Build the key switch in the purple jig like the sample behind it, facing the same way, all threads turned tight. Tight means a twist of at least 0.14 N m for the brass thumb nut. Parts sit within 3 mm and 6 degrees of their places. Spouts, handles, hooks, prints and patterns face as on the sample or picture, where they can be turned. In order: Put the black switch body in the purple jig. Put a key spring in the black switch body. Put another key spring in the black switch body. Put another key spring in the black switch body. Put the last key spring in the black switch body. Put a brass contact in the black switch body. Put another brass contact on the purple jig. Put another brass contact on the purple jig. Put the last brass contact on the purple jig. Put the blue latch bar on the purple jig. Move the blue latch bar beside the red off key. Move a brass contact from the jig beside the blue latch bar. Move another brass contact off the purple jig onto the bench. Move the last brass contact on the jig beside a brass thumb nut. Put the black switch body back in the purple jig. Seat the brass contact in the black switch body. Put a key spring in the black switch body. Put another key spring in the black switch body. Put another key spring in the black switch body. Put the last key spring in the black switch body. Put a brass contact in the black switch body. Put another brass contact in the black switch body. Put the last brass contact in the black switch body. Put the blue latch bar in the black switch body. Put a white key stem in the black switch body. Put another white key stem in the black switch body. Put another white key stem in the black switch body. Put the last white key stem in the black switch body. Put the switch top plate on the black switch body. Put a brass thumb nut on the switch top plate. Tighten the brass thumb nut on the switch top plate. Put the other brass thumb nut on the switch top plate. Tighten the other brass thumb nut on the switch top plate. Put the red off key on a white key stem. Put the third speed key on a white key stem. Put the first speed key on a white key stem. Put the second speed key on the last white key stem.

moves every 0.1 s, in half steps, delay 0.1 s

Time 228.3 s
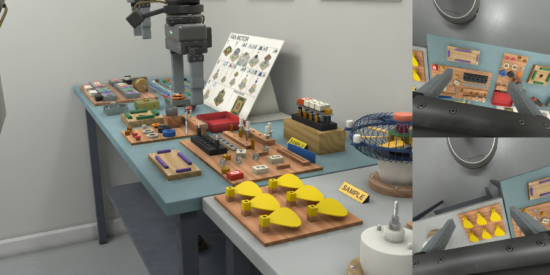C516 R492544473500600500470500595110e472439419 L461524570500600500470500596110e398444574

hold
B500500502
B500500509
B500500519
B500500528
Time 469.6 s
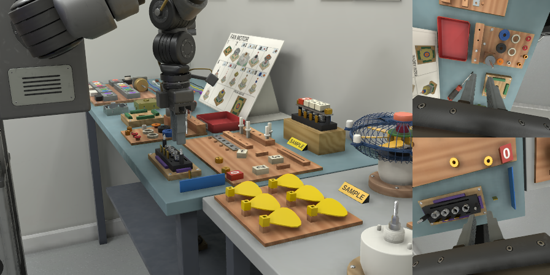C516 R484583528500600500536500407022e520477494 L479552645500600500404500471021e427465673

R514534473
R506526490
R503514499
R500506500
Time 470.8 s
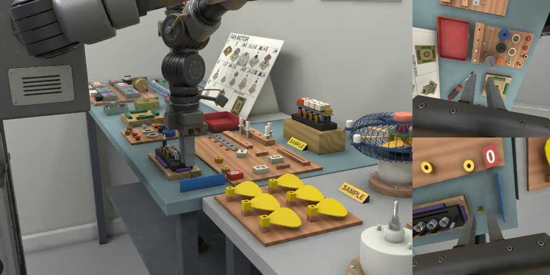C516 R488594521500600500536500407022e524488487 L479552645500600500404500471021e428464673

R500532500
R500520500
R500512500
hold
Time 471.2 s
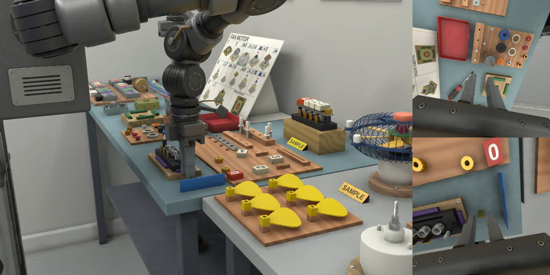C516 R488600521500600500537500407022e525494489 L479552645500600500404500471021e427464673

hold
hold
R500500500500500500478
hold
hold
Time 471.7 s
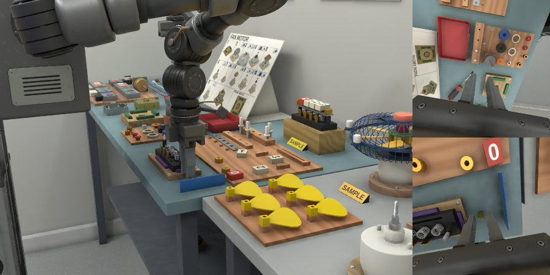C516 R488600521500600500537500407021e525495489 L479552645500600500404500471021e427464673

hold
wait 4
R498494499
R498484499
R500462500e493458496
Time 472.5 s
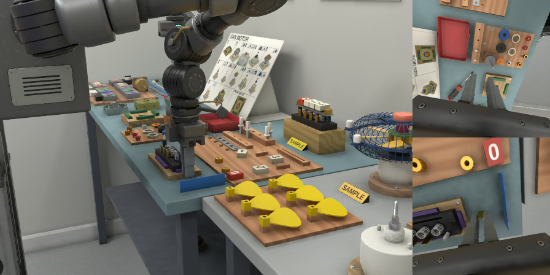C516 R488600521500600500537500407011e525495489 L479552645500600500404500471021e427464673

R499440502e488436493
R496422507e481418493
R489418514e477418500
R473432537e471432532
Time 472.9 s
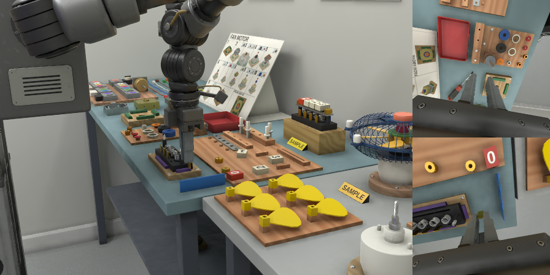C516 R488589522500600500537500407011e523483487 L479552645500600500404500471021e428464673

R457456558e470456564
R451490573e471490590
R454518568e475516590
R469542547e488538570
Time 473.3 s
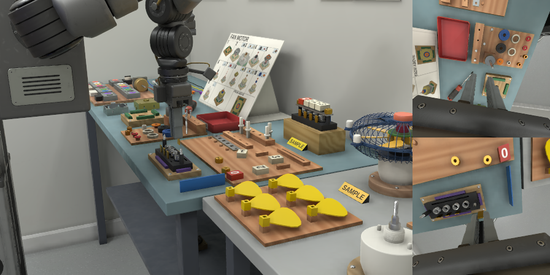C516 R481579532500600500537499407011e517474499 L479552645500600500404500471021e428464673

R484554523e501550545
R496548507e507546523
R500534500e507532511
R500516500
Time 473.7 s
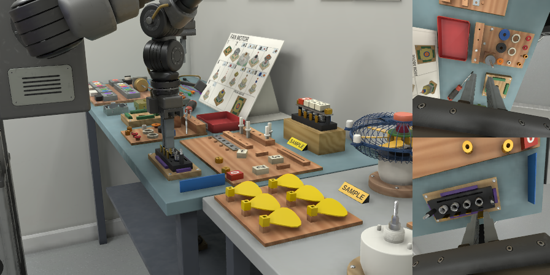C516 R476589538500600499537500407011e516482509 L479552645500600500404500471021e427464673

R498506499
hold
hold
hold
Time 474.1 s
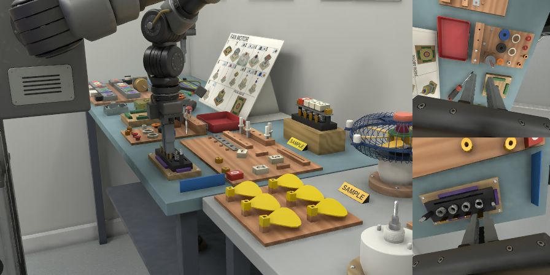C516 R476591538500600500537500407011e516484510 L479552645500600500404500471021e428464673

hold
R500502500
R500506500
R500510500
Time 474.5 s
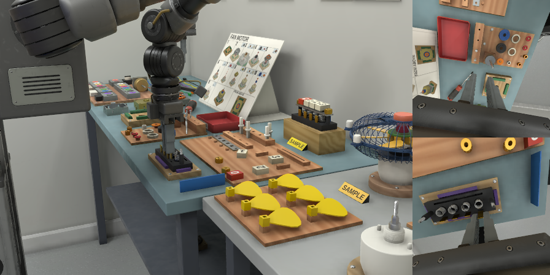C516 R476591538500600500537500407011e516484510 L479552645500600500404500471021e428464673

R500510500
R500508500
R500508500
hold
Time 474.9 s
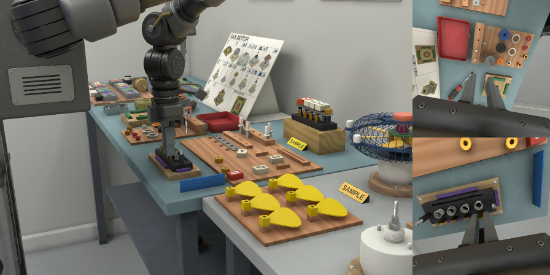C516 R477593538500600500537500407011e517486511 L479552645500600500404500471021e428464673

R500502500500502500500
hold
hold
R500504500
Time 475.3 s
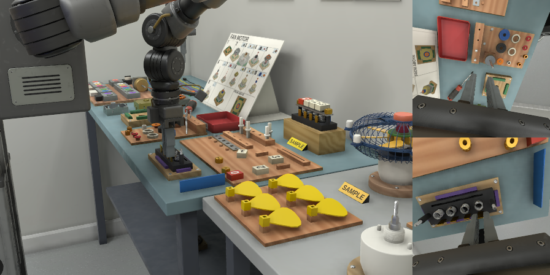C516 R476593538500600500536500407011e517487511 L479552645500600500404500471021e428464673

R500506500
R500510500
R500512500
R500514500
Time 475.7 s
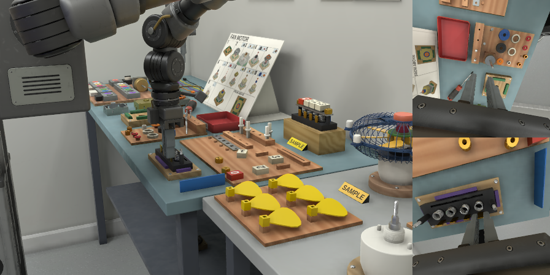C516 R476594538500600500536500407011e517487511 L479552645500600500404500471021e428464673

R500516500
R500514500
R500512500
hold
hold
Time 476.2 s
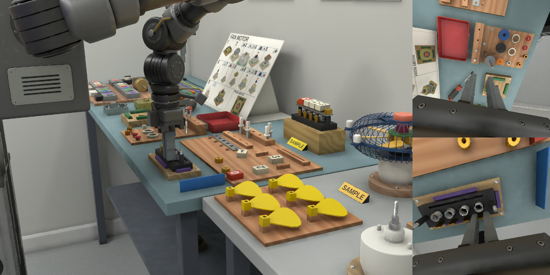C516 R476595538500600500536500407011e517489511 L479552645500600500404500471021e428464673

R500506500500500500510
R500502500500500500506
R500500500
hold
hold
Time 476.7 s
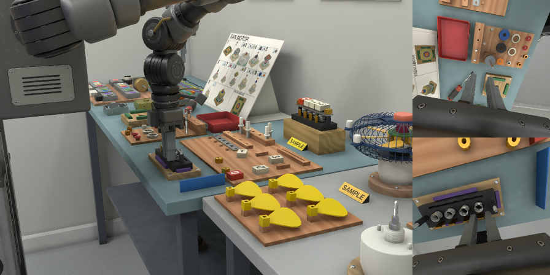C516 R477595538500600500536500407017e517489511 L479552645500600500404500471021e428464673

hold
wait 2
R501494498
R499486497
R499468497
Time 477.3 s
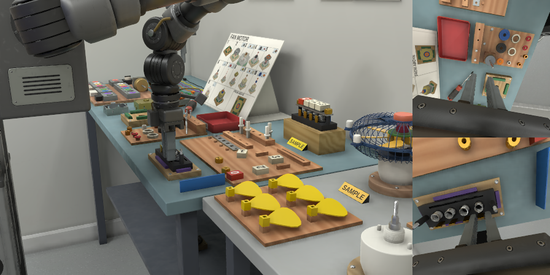C516 R477595538500600500536500407017e517489511 L479552645500600500404500471021e428464673

R503450495
R517440480
R530444458500500500496e509442428
R550464434e520460402
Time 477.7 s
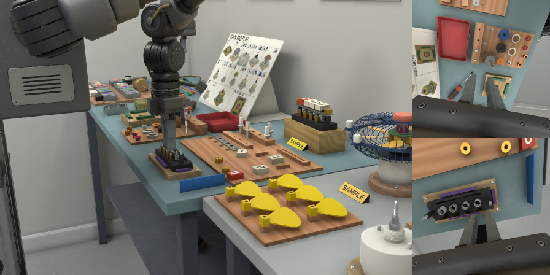C516 R478586537500600500536500407017e517481507 L479552645500600500404500471021e428464673

R562486418e530486382
R567504410e530508373
R564516415e524520381
R550530434e518530413
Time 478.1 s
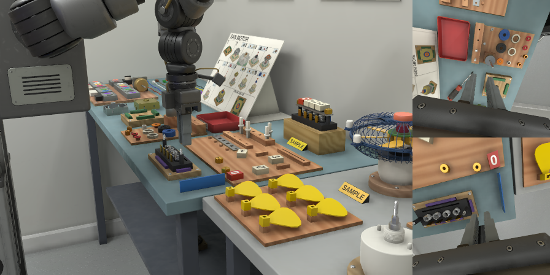C516 R489582522500600500536500407013e521476485 L479552645500600500404500471021e428464673

R532538456
R516536477
R507528493
R503514499
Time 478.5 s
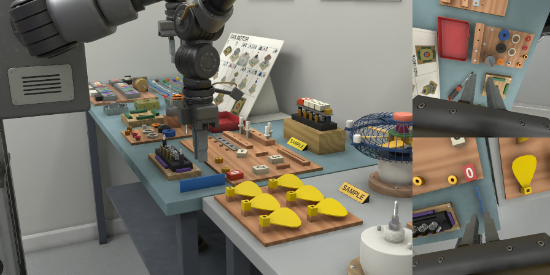C516 R496589512500600500536500407013e524483471 L479552645500600500404500471021e428464673

hold
R498500499
hold
hold
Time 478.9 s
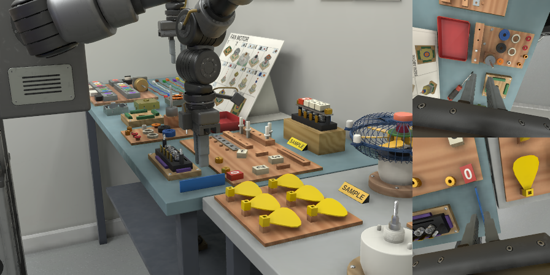C516 R496590512500600500536500407013e525485471 L479552645500600500404500471021e428464673

R500510500
R500522500
R500534500
R500538500
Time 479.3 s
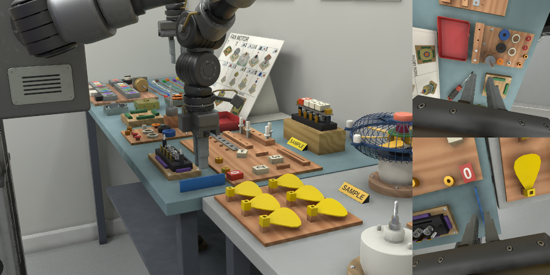C516 R496592512500600500536500407013e525487472 L479552645500600500404500471021e428464673

R500530500
R500518500
hold
hold
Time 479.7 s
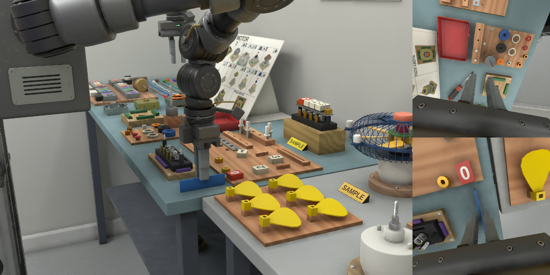C516 R496598512500600500536500407013e527493473 L479552645500600500404500471021e428464673

hold
R500500500500500500487
hold
hold
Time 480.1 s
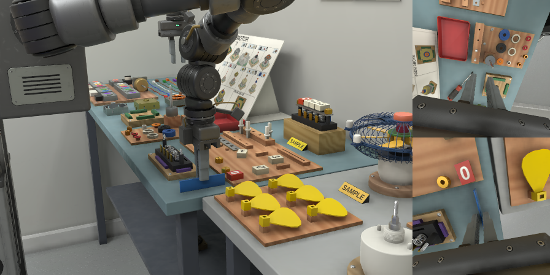C516 R496599512500600500536500407003e527493473 L479552645500600500404500471021e428464673

hold
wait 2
R498494499
R498484499
R500460500
